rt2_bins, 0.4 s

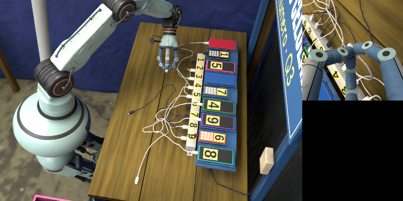R 444 151 114, -20 -68 -70, 17 68 -71, 4, tips 0 -6 143, 11 3 145, -12 3 145. Base. Camera 223 -912 1232, 8 61 -78, 99 -15 -1

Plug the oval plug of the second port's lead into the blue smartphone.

0 152 122 128 130 128 210 255 128 128 128 128 128 128 128 128 128 128 128 128
